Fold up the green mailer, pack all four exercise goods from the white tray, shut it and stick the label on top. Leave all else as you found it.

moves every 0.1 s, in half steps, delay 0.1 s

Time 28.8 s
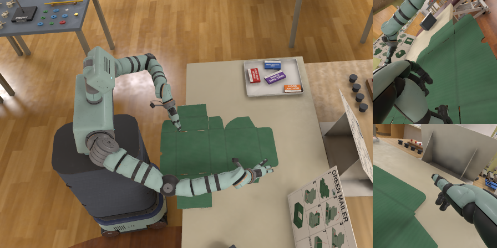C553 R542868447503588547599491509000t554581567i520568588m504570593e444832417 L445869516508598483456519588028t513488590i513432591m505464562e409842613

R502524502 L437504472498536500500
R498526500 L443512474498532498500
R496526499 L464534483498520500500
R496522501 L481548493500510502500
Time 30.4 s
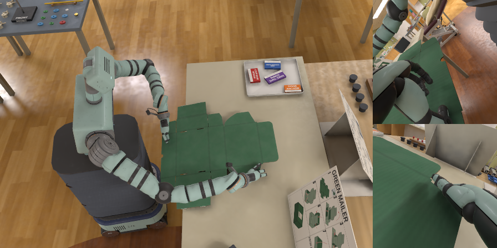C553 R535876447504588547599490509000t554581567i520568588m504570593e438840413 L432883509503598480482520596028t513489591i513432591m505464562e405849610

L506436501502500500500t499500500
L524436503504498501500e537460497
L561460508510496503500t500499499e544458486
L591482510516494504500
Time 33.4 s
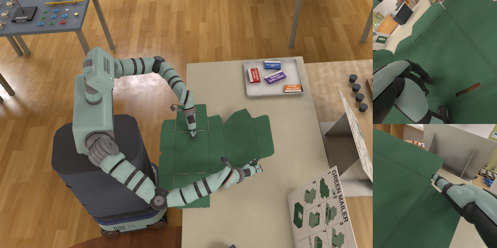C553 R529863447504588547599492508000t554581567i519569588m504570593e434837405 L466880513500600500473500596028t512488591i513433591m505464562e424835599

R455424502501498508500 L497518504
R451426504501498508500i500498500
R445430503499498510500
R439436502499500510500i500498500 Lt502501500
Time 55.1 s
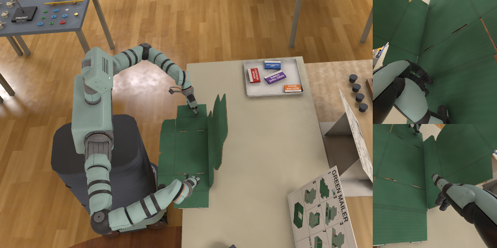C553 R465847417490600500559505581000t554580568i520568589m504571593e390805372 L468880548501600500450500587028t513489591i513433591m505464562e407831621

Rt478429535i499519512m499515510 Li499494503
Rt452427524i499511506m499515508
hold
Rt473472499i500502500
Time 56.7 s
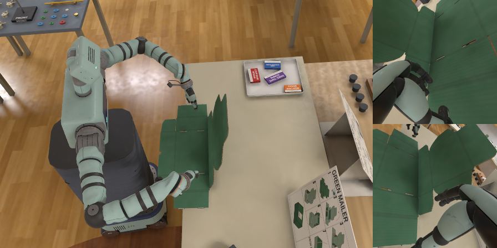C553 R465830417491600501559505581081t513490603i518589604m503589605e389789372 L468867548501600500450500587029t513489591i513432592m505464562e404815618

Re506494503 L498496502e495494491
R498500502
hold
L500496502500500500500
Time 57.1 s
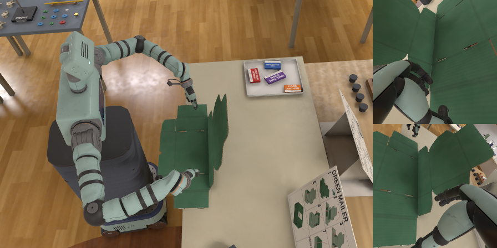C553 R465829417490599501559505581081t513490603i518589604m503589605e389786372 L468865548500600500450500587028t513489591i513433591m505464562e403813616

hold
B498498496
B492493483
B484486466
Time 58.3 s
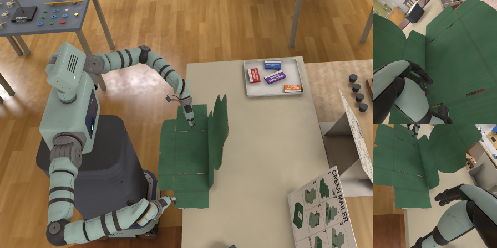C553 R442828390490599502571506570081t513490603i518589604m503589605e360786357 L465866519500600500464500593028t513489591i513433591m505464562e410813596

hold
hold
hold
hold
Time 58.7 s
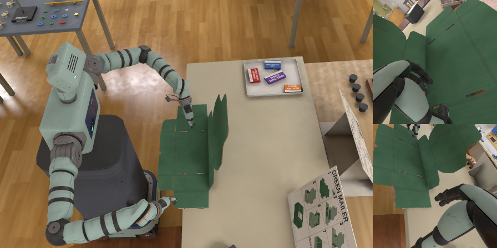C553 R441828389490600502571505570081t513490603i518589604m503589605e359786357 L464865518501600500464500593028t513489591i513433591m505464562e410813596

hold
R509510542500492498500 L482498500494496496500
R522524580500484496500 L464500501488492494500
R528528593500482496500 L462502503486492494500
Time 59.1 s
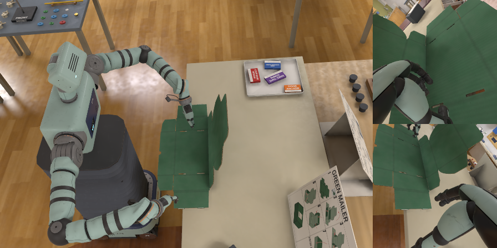C553 R442830393491600502569505572081t513490603i518589604m503589605e361788357 L463865519501600498463502593028t513489591i513433591m505464562e409813597

R528528595500482496500 L464504503488492494500
R528528595500482496500 L462504503488492494500
R528528595502482496500 L462504501486492494500
R528528593502480494500 L462506501486492494500
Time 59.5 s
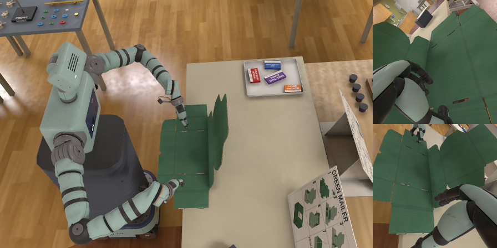C553 R449837413492600500558504581081t513490603i518589604m503589605e376799361 L455866519506599489457513590028t513489591i513433591m505464562e401817603

R528530593502480494500 L460506499488492494500
R528530593500482496500 L456506497488492494500
R528530593500482496500e563548561 L456506495488492494500
R528528593502482494500e560546565 L458506491490492494500
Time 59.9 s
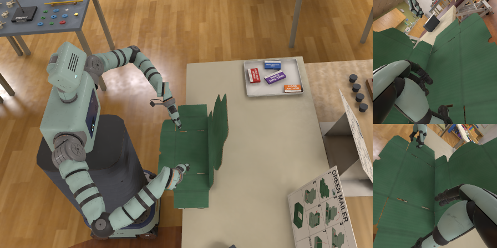C553 R456844434495600500546502589081t513490603i518589604m503589605e390810371 L447868518512597480453523585028t513489591i513433591m505464562e391822607

R526528593502482494500e556540567 L460508489494492496500
R526530591500482496500e554534573 L462508487496494498500
R528532591500482496500 L462508485496496498500
R526540587500484494500 L464508485496496498500
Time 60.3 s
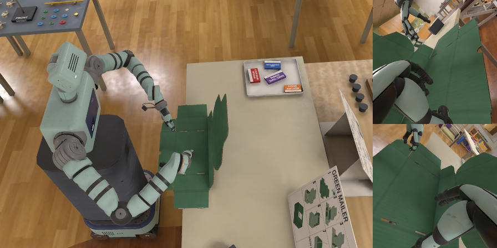C553 R463851454497600500533501594081t513490603i518589604m503589605e403818386 L438870515516596475449529581028t513489591i513433591m505464562e382829608

R520550582502488494500 L464508485498494498500
R510566570502492496500 L462508485498494498500
R503576552 L462508483496496498500
R499570530 L462508483498496498500
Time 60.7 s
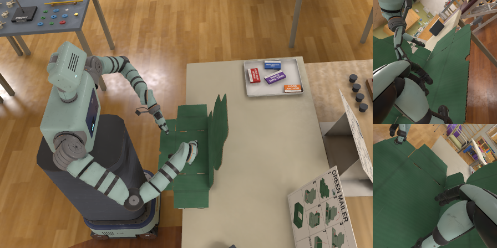C553 R468863472500600500523500597081t513490603i518589604m503589605e410825402 L430872512518595474446532578028t513489591i513433591m505464562e373837605

R498556512 L466506485498496498500
R498532502 L478502491498496498500
hold
hold
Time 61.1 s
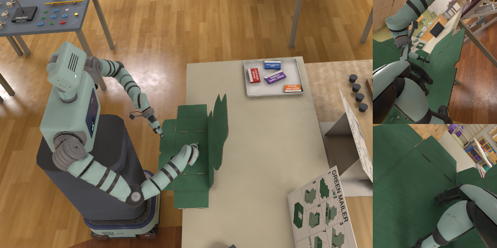C553 R468876476500600500523500597081t513490603i518589604m503589605e408831408 L424874509521594473444534575028t513489591i513433591m505464562e365842602

hold
R498498500
hold
R494496496 L496498498
hold
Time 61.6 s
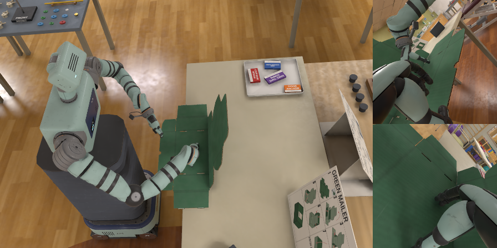C553 R468876477500600500523500597081t513490603i518589604m503589605e408831408 L424874509521594473444534575028t513489591i513433591m505464562e365842602

L496496498
hold
hold
hold
R498502500
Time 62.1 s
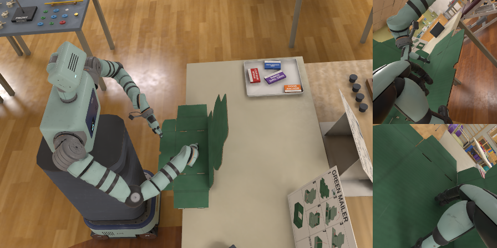C553 R467876476500600500523500597081t513490603i518589604m503589605e408831407 L423874509521594473444534575028t513489591i513433591m505464562e364842602

R498508500
R498510498
R498514498 L500498500
R498516498
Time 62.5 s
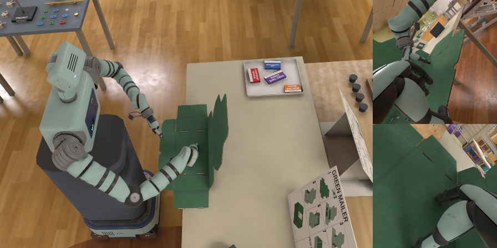C553 R467877476501600501523498597081t513490603i518589604m503590605e407832407 L423874509521594473444534575028t513489591i513433591m505464562e364842602

R498518498496500502500
Rm501500501
Rm501500502
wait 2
L504516500500502500500
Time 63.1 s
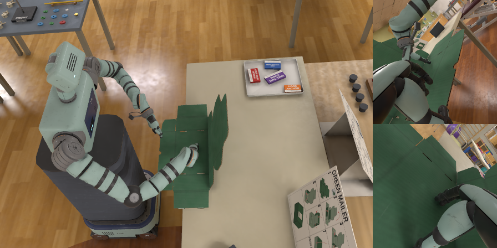C553 R467877476502600502524497597081t513489603i518589604m503590604e407832407 L423874509521594473444534575028t513489591i513433591m505464562e365842602

R498520500 L510534500
R498522500m501500502 L520532500
L530520499
R498522498 L532498497
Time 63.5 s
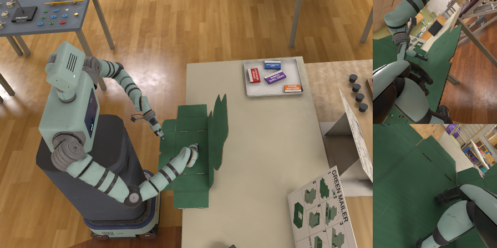C553 R467877476502600503524497597081t513489603i518589604m503589604e407832407 L425880509521594472444534576028t513489591i513433591m505464562e366843601

L528478495
L522462493t499499499
Rm500500503 L520452494498496498500
Rt500502501 L532442491494492496500t497497499
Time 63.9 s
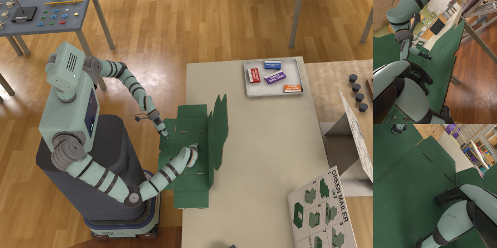C553 R467877476502600503524497597081t513489603i518589604m503589605e407832407 L431877508521594472444534576030t515491591i513433591m505464562e372842600

L546434489490488492500
Rt501502501m501501502 L562442487486484488500t496496499
L574456486486482488500t496496499
Rm501501501 L580476488490488490500
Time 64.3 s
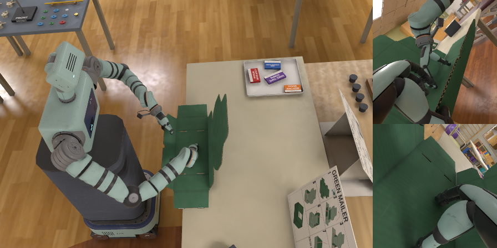C553 R467877476502600503524496597081t512489603i518589604m503589606e407832407 L440864506529590468440543567029t514490591i513433591m505464562e374844597

Rm501501501 L584496488494496492500t497496499
L580520490500508498500t497497498
L570534494504516504500
L544524501
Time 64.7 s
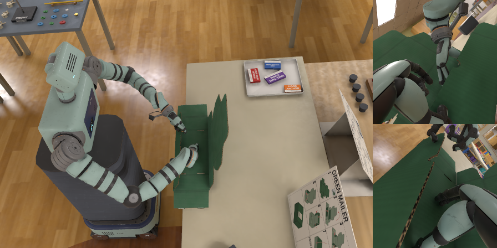C553 R467877476502600503524496597081t513490603i518589604m503590606e407832407 L457864503533587465440549564027t513488590i513433591m505464562e385842592

L518508504
Rm502500501 Lt497500500
Rm503500501 L506504500500502500500t496501500
Rt502500500m504499501
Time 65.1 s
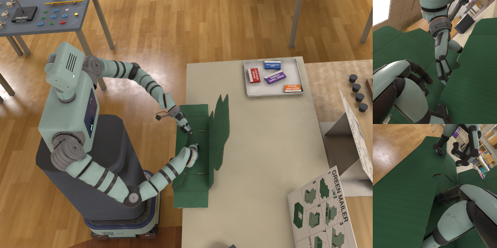C553 R467877476502600503524497597081t512490603i518589604m502591605e407832407 L462866503530588464442547567026t514486590i513433591m505464562e392838592

Lt496501500
hold
Lt496501500
Rm504498502
Lt495501501
Rm505498502 Lt495502501
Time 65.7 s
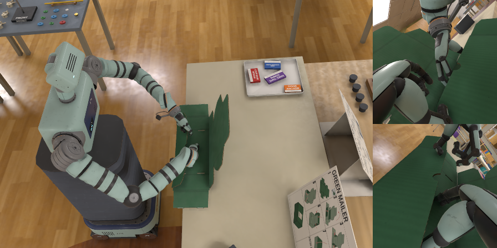C553 R467877476502600502524497597081t513490603i518589604m502591605e407832407 L462866503530588464442547567027t514488590i513433591m505464562e392838593

hold
Rt502500500m505497502
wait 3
R496524500m505496502 Lt494502500
hold
Rt501501500
hold
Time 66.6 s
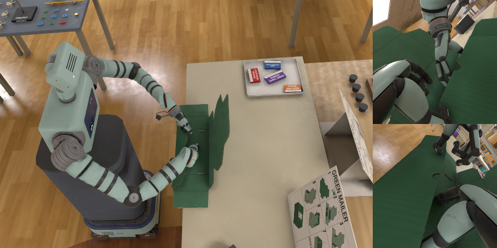C553 R468877476502600503524497597081t513489603i518589604m503591605e407832408 L462866503530588464442547567027t513488591i513433591m505464562e392837593

hold
Rt501502500m504495502
Rt501503500
Lt494502499
Rt502504500
hold
Rt501504501m504494502
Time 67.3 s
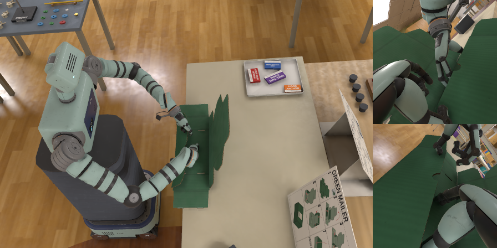C553 R468877476502600502524497597081t513490602i518589604m503592605e407832407 L462866503530588464442547567028t513488591i513433591m505464562e392838593

Rm504493502
Rt501504501
Rm505492502
hold
R496526500
Rm504491503
Rm504491503 Lt495503500
hold
Rt500504501m504490503
Lt496503499
hold
Rm504489503
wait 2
Rm504489503
hold
Rm504488503
Rt499505500
hold
Lt497503498
Rm504487503
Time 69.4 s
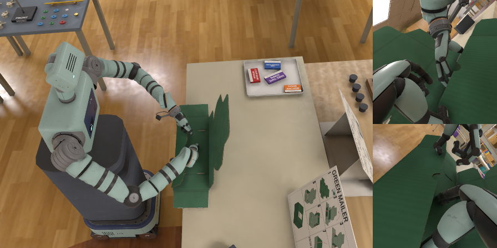C553 R468877476502600502525497597081t513490602i518589604m504591605e407832408 L462866503530588464442547567028t513489591i513433591m505464562e392838592

hold
Rm504486503
Rt499505501
hold
Rm503485503 Lt497502498
Lt498502498
hold
hold
R496526500 Lt498503499
Rm504485503
hold
hold
Rt498505501
Rm503485503
hold
hold
hold
Lt498503499
Rm504485502
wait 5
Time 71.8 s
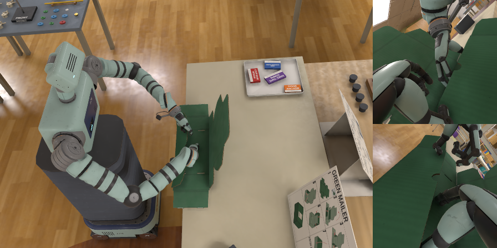C553 R468877476502600503524497597081t513489602i518589604m503590605e407832408 L462866503530588464443547567028t514489590i513433591m505464562e392837593

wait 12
L476490505504506502500
L448474507508514504500
Rm503485503 L432476512508518506500
L428480516510522510500t500501499
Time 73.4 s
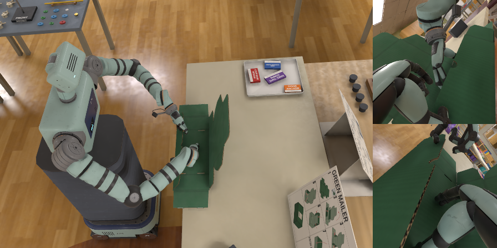C553 R468877476502600503524497597081t513489602i518589604m504589605e407832408 L455862504526590466446543572029t512490591i513433591m505464562e392835596

R494524496 L436466520514524512500
Rm503486503 L449454527518524512500t501500499
Rt497505500 L457464547516524510500t501499500
L462480567514522508500e487414552
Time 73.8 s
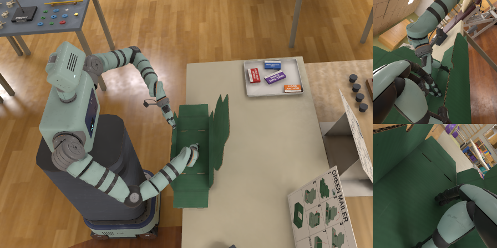C553 R468877476502600503524497597081t513490602i518589604m504589605e407832407 L442855510515595473457531585029t513490591i513433592m505464562e394821606

L468498579510518508500t500499500e469426551
L472512585508516506500e459436545
Rm503486503 L472520587508516504500
Rt498503501 L472520585508516504500
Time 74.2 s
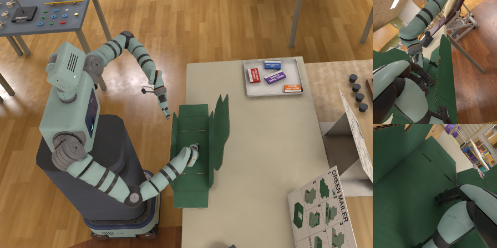C553 R468877476502600503524497597081t512491602i518589604m504589605e407832407 L435856528509597479467523592028t513489591i513433591m505464562e388804617

R494526496m502487503 L472520585508516506500
Rt499503501 L474518581506514506500
L483510548504510504500
Rm503488502
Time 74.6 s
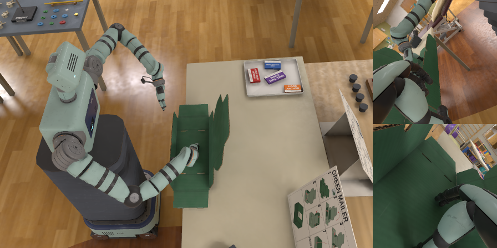C553 R468877477502600503524496597081t512491602i518589604m503588606e407832407 L429860546505598482477518595028t513489591i513433592m505464562e377795623

Rm503489502 L498500500
Rt500503500
hold
Rt500503500
Rm503490502 Lt501501504i500497505m500500505
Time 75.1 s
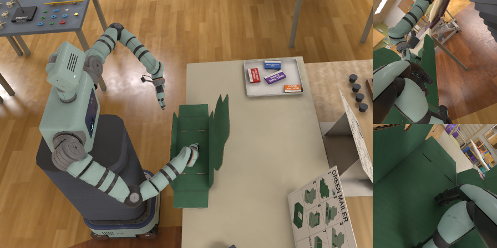C553 R468877477502600503524497597081t512491602i518589604m503589605e407832407 L429860546504598483478518596028t513489591i513433591m505464562e376795624

Rt501503501 Lt502507510i501489511m499497519
Lt502515513i502482512m499478537
Lt499519509i503484508m499458537
Lt500515503i504492503m499450524
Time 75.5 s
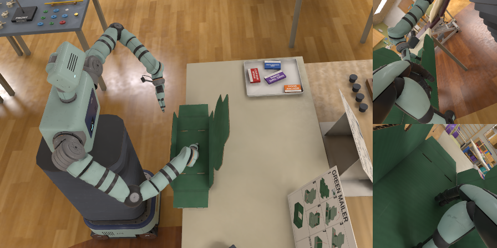C553 R468877477502600503524497597081t512491602i518589604m504588605e407832407 L429860546504598483478517596049t515498602i514418603m504456589e376795624

Rm503491503 Lt499508500i502499501
Lt499504500i502498500m500481501
hold
Rt502503500m503491502
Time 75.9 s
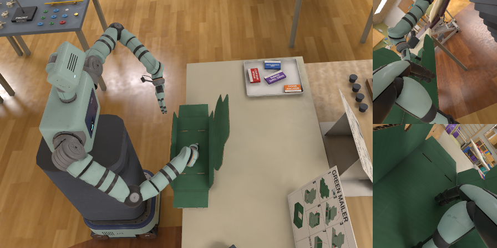C553 R468877477502600503524497597081t512491602i518589604m504589605e407832407 L429860546504598483478517596081t513510603i517412605m503412605e376795624

hold
Rm503491502
hold
Rm503492503
hold
hold
Rt502502501
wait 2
Rt503503501
hold
R494524496m502493502
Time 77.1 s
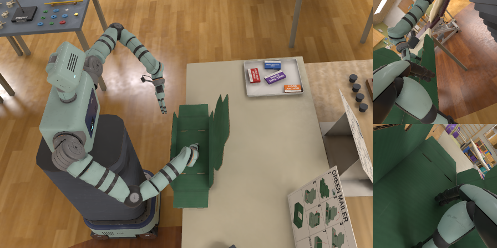C553 R468877476502600502524497597081t513492603i518589604m504589605e407832407 L429860546504598483478517596081t513510603i518412605m504410605e376795624

hold
Rt503502500
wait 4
Rm502493503
hold
Rt504502501
hold
hold
hold
Rm502494502
hold
hold
Rt504502500
hold
Rm502495502
hold
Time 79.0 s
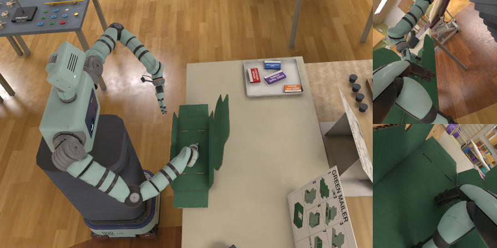C553 R468877476502600502523497597081t513492602i518589604m504589605e407832407 L429860546504598483478517596081t513510603i518412605m504410605e376795624

hold
hold
hold
hold
hold
Rt505502501
hold
Rt505502500
Rm502495502
Rt505502500
hold
hold
hold
Rm502495502
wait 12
L502500498t500498501i500501501m500501500
Rt504502500 L502510498502500500500t500489502i500506501m500506500
L502520498504500500500t500483502i500512501m500512500
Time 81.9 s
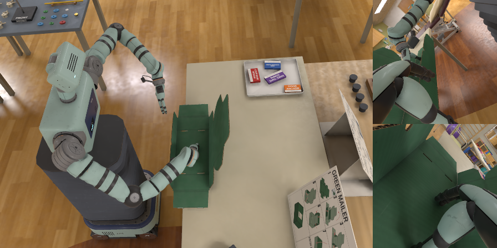C553 R468877476502600502523497597081t513492602i518589604m504590605e407832407 L429861546504599483478517596081t513510603i518413605m504411605e376795624

L504524498506502500500i500513500m500511500
L504524498t500490500i500511500m500511500
L504524498504500502500t500492500i500510500m500512500
L502524498506500502500t500498500i500502500m500502500
